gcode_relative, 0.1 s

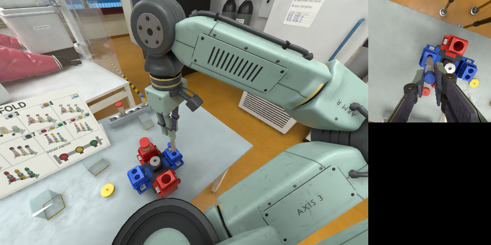R 487 -63 260, 0 0 -100, -62 78 0, 16. Base. Head -17 46. Camera 233 -24 549, 67 -20 -72, -29 -96 0

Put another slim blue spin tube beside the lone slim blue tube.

G91 G1 X0.0 Y0.0 Z0.0 A0.0 B0.0 C0.0 S0.4
